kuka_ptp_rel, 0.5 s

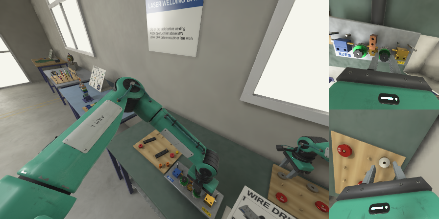R joints 92 55 -120 70 -78 63 -80, 650 -513 65, 0 1 -100, 100 5 0, 51. L joints 101 2 -122 108 92 -57 -106, 421 -59 91, -1 1 -100, -47 -88 -1, 30. Torso joints 738. Base. Camera 142 20 689, 81 22 -55, 26 -96 0

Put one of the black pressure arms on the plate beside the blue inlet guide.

R: PTP_REL {A1 0.02, A2 0.06, A3 -0.01, A4 0.09, A5 -0.03, A6 -0.02, A7 0.03}
L: PTP_REL {A1 1.48, A2 0.34, A3 0.57, A4 0.88, A5 1.06, A6 0.10, A7 0.17}
